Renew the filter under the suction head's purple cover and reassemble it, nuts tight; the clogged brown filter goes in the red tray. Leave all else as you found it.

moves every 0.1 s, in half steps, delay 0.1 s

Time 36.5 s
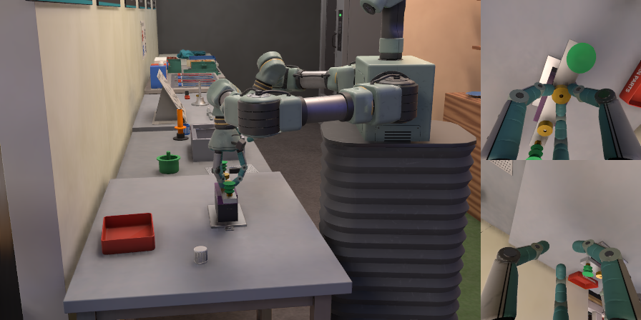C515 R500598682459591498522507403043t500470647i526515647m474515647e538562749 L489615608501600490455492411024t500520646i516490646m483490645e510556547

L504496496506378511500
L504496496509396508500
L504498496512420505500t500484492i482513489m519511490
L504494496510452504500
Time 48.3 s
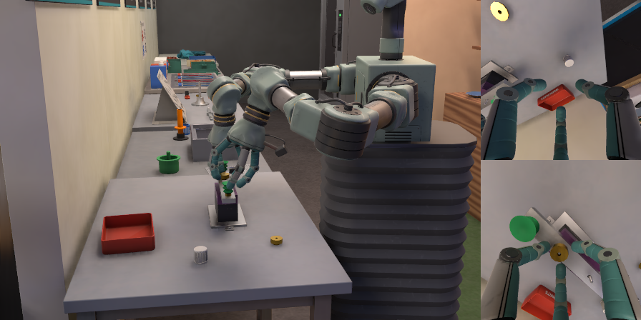C515 R487615629499599510515510402040t500472647i524514647m475514646e514557688 L491597557461592492512496401054t500535647i530483646m470483646e548556502

R503502503498634514500t500506500i495498500m503498501e503542494
R503500503499628513500t500506500i495497500m504498501
R503500503499590510500t500506500i495497500m505497500
Rt500501500i495497500m505497500
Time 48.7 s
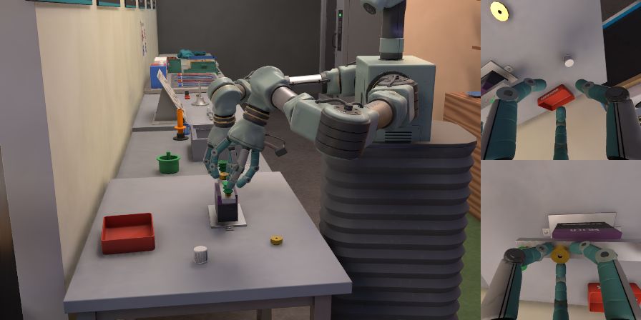C515 R487615629499599510440508421030t500478647i519511647m479512647e514564688 L491597557461592492512496401054t500535647i530483646m470483646e548556502

Ri495497500m506497500
R503498503500502500500t500503499i498499499m503498499
Rt500511496i491495495m510494495
R503498503501492499500t500517493i483491490m517489490
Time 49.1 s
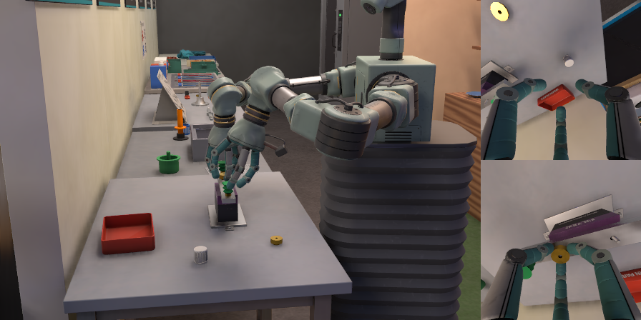C515 R486615629499599510431506428026t500479647i517510647m481511648e514564688 L491597557461592492512496401054t500535647i530483646m470483646e548556502

R503498503500454494500t500519491i478488487m522486486
R503496503501410490500m522486486
R501496501501378487500
R501496501501368487500
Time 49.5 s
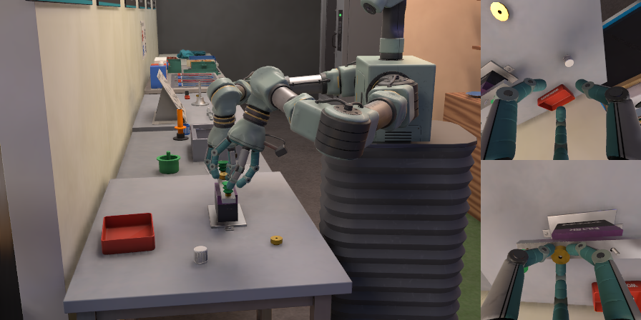C515 R487615629499599511468510406023t500481647i516509646m482510647e514561688 L491597557461592492512496401054t500535647i530483646m470483646e548556502

R501496501501366487500m522487487
R503496500502366486500
R503496500502364486500e500474494
R503496500501364484500
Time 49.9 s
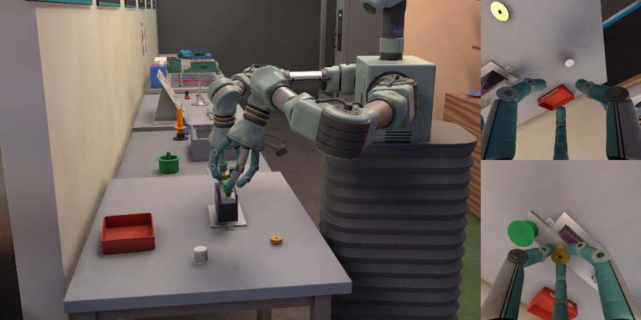C515 R486615629499599511548510413023t500481647i517508646m483510646e514555688 L491597558461592492512496401054t500535647i530483646m470483646e548556502

R503496500501364484500
R506496500502366486500i477490487m520487489
R506496500502366486500
R506496500502364486500
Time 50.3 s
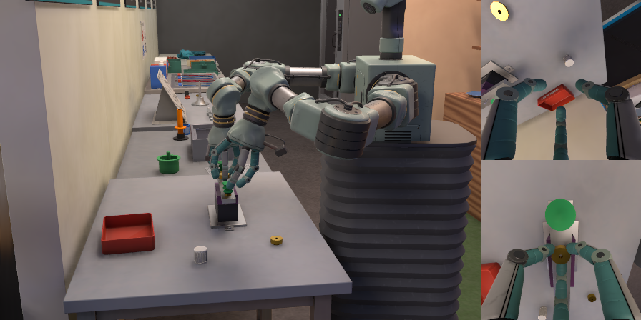C515 R486615629498599510597504476023t500481647i517508647m483511646e514550689 L491597557461592492512496401054t500535647i530483646m470483646e548556502

R506496500503364484500
R506496500503364484500
R506496500503366484500i476490485m519486488e502486489
R507496501501366484500
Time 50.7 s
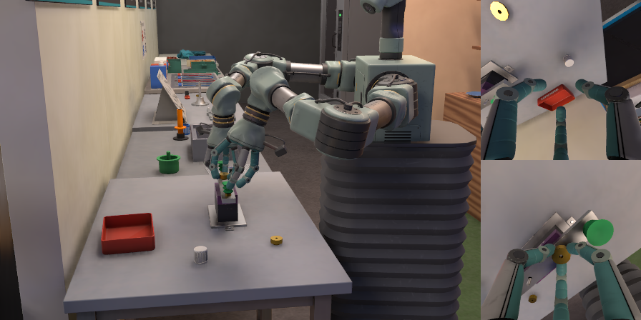C515 R486615629498599511588496547023t500481646i517509647m483511646e514546688 L491597557461592492512496401054t500535647i530483646m470483646e548556502

R507496501502364486500
R509496502502364486500
R509496502503364484500
R509496502503366484500
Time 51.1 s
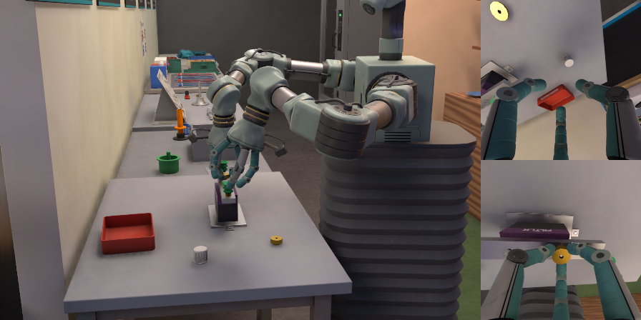C515 R486615629498599510525491596023t500482646i517509647m482511646e515543687 L491597557461592492512496401054t500535647i530483646m470483646e548556502

R509496502503366484500
R507496504502366486500
R507496504502364486500
R507496504504364487500
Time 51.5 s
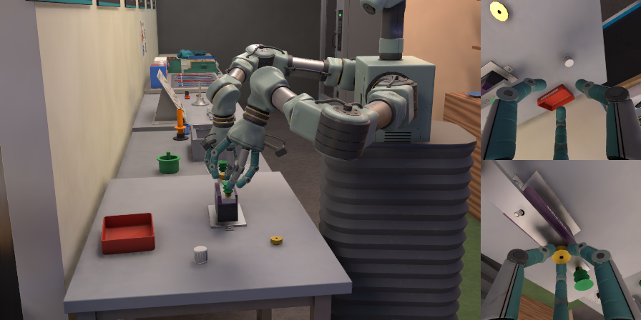C515 R486615629499600510445491583023t500482646i516510647m482511647e515539686 L491597557461592492512496401054t500535647i530483646m470483646e548556502

R506496505504366487500t500515493m522485487
R506496505504370487500t500512495i483491490m517488491
R503496506502388489500t500504498i494496497m506496497
R503496506502418491500t500499500i501500501m500501500
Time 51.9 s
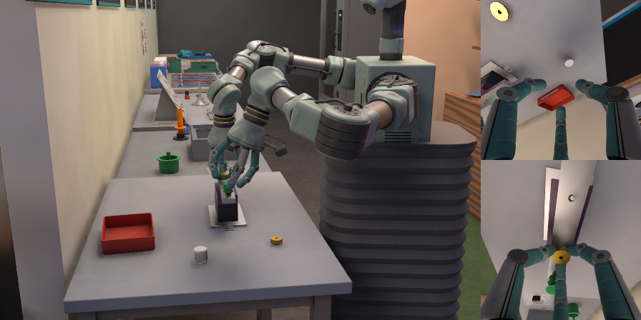C515 R487615629499600510400498509024t500482646i516511646m480511648e516536685 L491597557461592492512496401054t500535647i530483646m470483646e548556502

R503496506503472497500t500498500i502501501m499501500
R502494504500524503500t500497500i503501500m498502499e497510494
R503494503500576508500t500496499i504502499m497502499
R501494501498610511500t500494500i507504499m495503499
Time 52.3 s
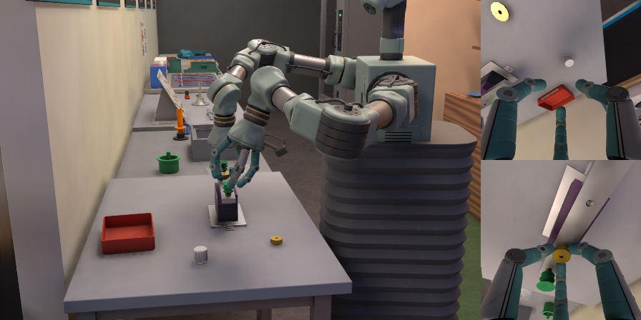C515 R487615629499599510401498512031t500478646i520512647m478513647e516536685 L492597557461592492512496401054t500535647i530483646m470483646e548556502

R503494500498628514500i507503499m497501500
R504496501498634514500t500496501i504502500
R506496503499634513500i501500500
R504496501498634514500e496524502
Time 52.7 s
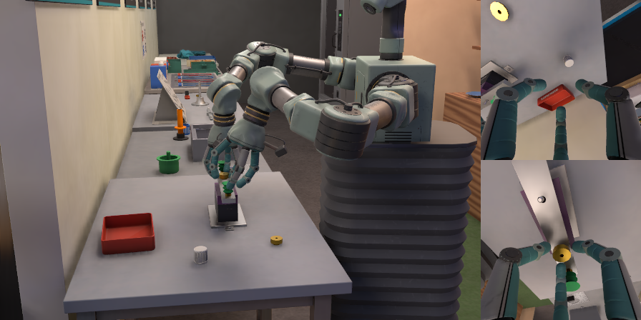C515 R487614629499599510439491579040t500473647i525515646m476514647e515538685 L491597557461592492512496401054t500535647i530483646m470483646e548556502

R503496503498634514500i499499500
R501498501498636514500
R503498503498636514500
R501498501499634516500
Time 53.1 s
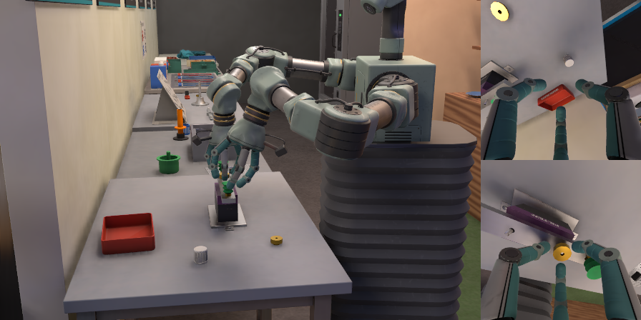C515 R487614629499599510518490598040t500472647i524514646m476514647e515541686 L491597557461592492512496401054t500535647i530483646m470483646e548556502

R503498503499634516500
R504498501498634514500
R503498503498634514500
R503498503498634514500
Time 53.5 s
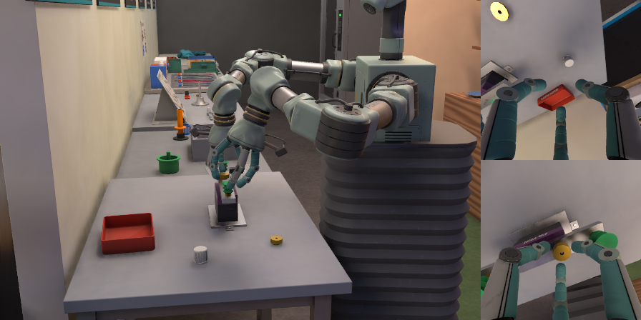C515 R487614628499599510584495554039t500472647i523512646m476514647e514544687 L491597557461592492512496401054t500535647i530483646m470483646e548556502

R503498503498636514500i501502501e497528500
R503496503498636514500
R503496503498636514500
R503498503499634513500
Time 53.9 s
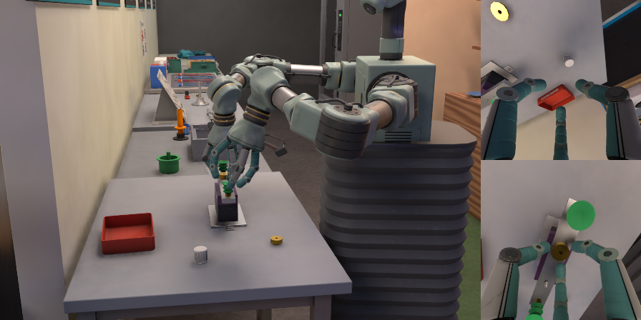C515 R487614629499599510596504474040t500472647i525514647m476514647e514548688 L491597557461592492512496401054t500535647i530483646m470483646e548556502

R503498500498634514500
R501498501498634514500e498536496 Le499500501
R503498503498634514500
R503500503499634513500
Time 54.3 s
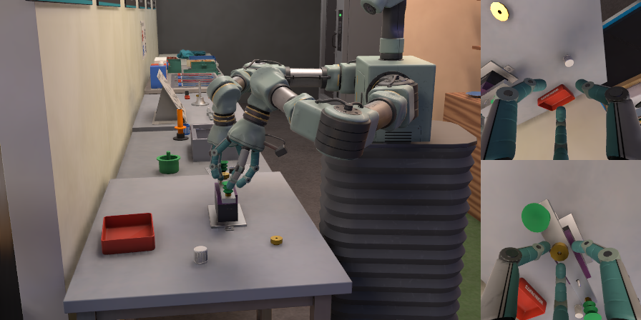C515 R487614629499599510546509412040t500472647i525514647m476514647e514554688 L491597557461592492512496401054t500535647i530483646m470483646e548556502

R503500503499634513500
R503502503499634516500t500504500i495497500m504498500
R503502503499634516500t500505500m505497500
R503502503498628514500t500505500i495497500m505497500
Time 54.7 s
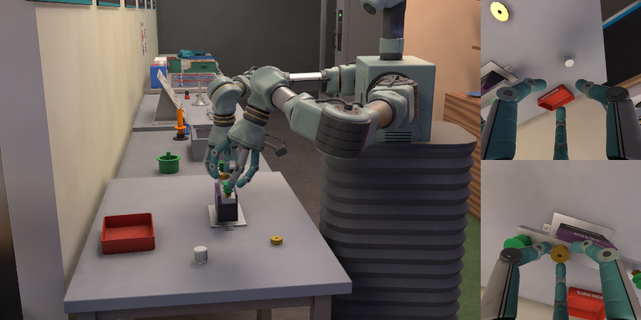C515 R487615629499599511466509407034t500475647i521512647m478512647e514559688 L491597557461592492512496401054t500535647i530483646m470483646e548556502

R503500503498590509500t500505500i495497500m505497500
Rt500505500i495497500m501500500
Rt500500499i494497500
Rt500502499i497499498m503498498
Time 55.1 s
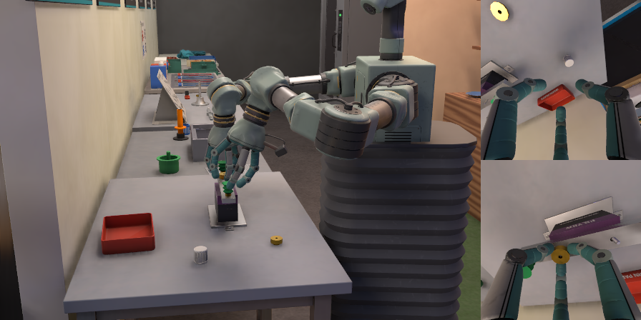C515 R487615629499599510432507427027t500479647i517510648m480512647e514562688 L491597557461592492512496401054t500535647i530483646m470483646e548556502

Rt500508497i490494495m512492495
R502498504500492500500t500513495i484491491m518489491
R502496504501454496500t500513495i484491491
R503496503502410491500
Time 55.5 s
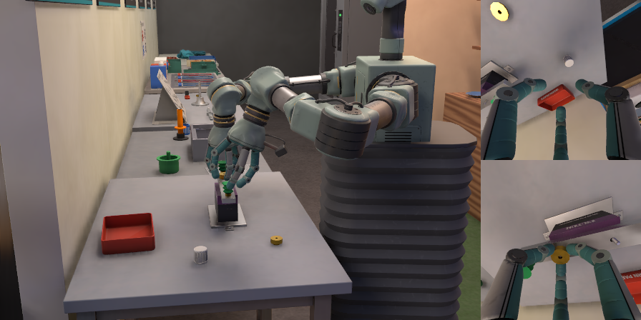C515 R487615629499599510434507425024t500480646i516509647m481511647e514562688 L491597557461592492512496401054t500535647i530483646m470483646e548556502

R501496501502380489500e498476493
R501496501501368487500t500512494i484491491m518489491
R501496501499366486500t500513494m518490491
R501496501501364484500t500515493i481491490m520489490
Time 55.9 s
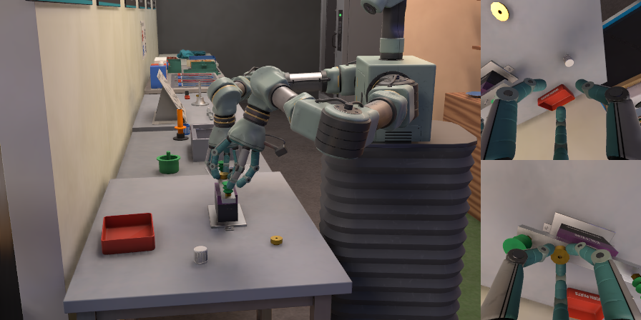C515 R487615629499599510500510401023t500480647i516508646m482511646e514558689 L492597557461592492512496401054t500535647i530483646m470483646e548556502

R501496501502366486500t500513494i484493492m516491492
R503496500502366486500
R503496500502364486500
R504496498501364484500t500514493i481492489m517490491
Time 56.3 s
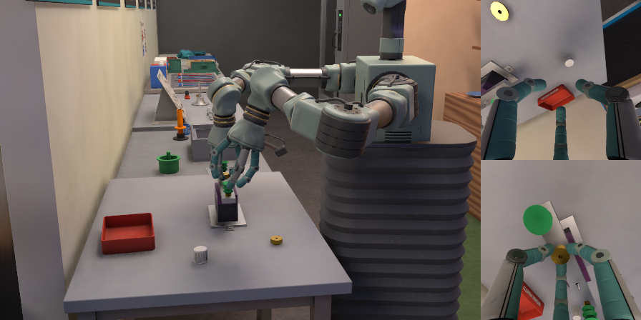C515 R486615629499599511580507440023t500480646i517508647m483511646e514551688 L491597557461592492512496401054t500535647i530483646m470483646e548556502

R504496498501364484500t500516492i478491487m519488490
R506496500502364486500t500518491i476490485m520487488
R506496500502364486500t500517492m520487489e501486490
R507496498502364486500
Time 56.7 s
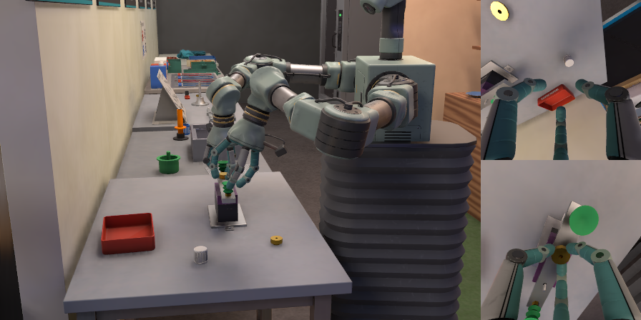C515 R486615630499599510600500509023t500481646i517508647m483511646e514547688 L491597558461592492512496401054t500535647i530483646m470483646e548556502

R507496498502366486500
R508496500502366486500
R508496500503366484500
R508496500503364484500
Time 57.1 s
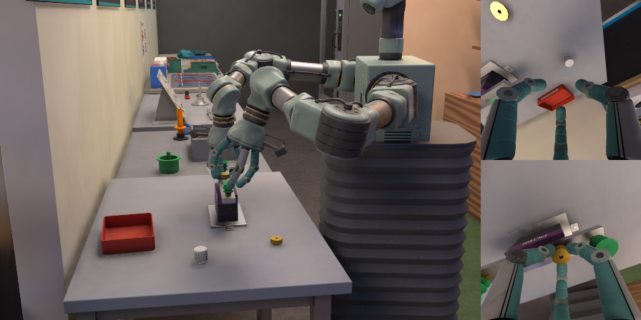C515 R486615629498599510561493579023t500481646i517508647m483512646e514544688 L491597557461592492512496401054t500535647i530483646m470483646e548556502

R509496502503364484500
R509496502502364486500i475490485m521485487
R509496502502366486500
R507496504502366486500
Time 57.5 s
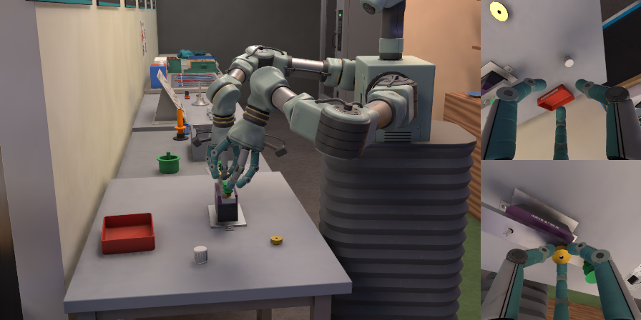C515 R486615629498599510472490596023t500482645i516510647m482512647e515539686 L491598557461592492512496401054t500535647i530483646m470483646e548556502

R507496504503366484500
R507496504505364486500
R506496505504364487500
R506496505502368486500t500511495i482491490m518489490
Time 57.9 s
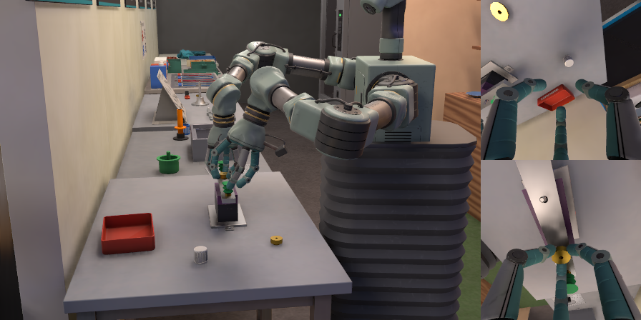C515 R486615629499599510415493553023t500482645i515510647m481512647e515537685 L491597557461592492512496401054t500535647i530483646m470483646e548556502

R505496507502388489500t500504498i494497497m507496497
R503496506502418491500t500499500i501500500m500501500
R503496506503472497500t500498500i502501500m499501500e498510496
R502494504500526503500t500497500i503501500m498502500
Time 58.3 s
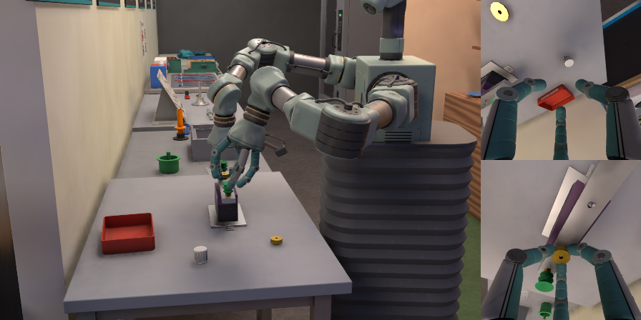C515 R487615629499599510400499492027t500480646i518511647m480513648e516535685 L492597557461592492512496401054t500535647i530483646m470483646e548556502

R503494503499576507500t500496500i503502500m497502500
R501494501498610511500t500493500i507504499m496502499
R503494500499628513500t500495501i507504499m497501499
R503494500501632514500t500497501i504502500m498500499
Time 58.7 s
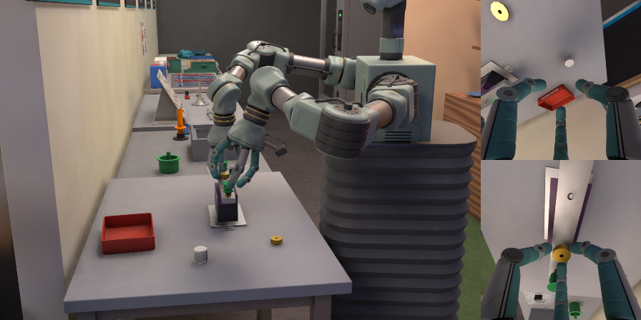C515 R486614629499599510412494547036t500474646i524514646m480515646e516537685 L491597557461592492512496401054t500535647i530483646m470483646e548556502

R506496503498634514500i501500500m495499500
R504496501498634514500t500499500i499499500
R503498503498634514500m499500500
R503498500498634514500
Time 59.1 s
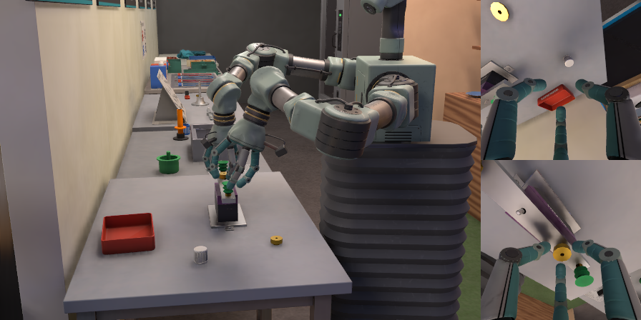C515 R486614629499599510475490596040t500472646i525514647m475514646e515539686 L492597557461592492512496401054t500535647i530483646m470483646e548556502

R504498501499634516500
R504498501499634516500
R503498503498634514500
R503498503498634514500e496528502
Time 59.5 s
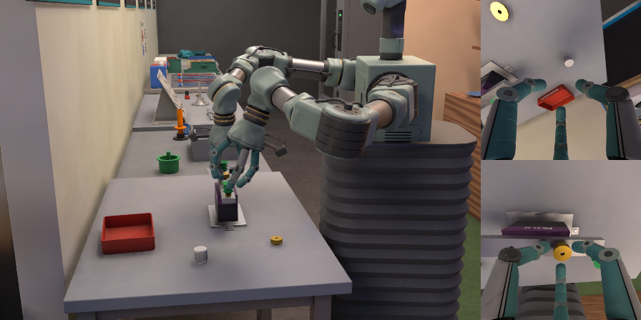C515 R487614629499599511554492584040t500472646i524514647m475514646e515541686 L491597557461592492512496401054t500535647i530483646m470483646e548556502

R502498504498634514500
R503498503498636514500
R502498504498636514500
R503498503498634514500
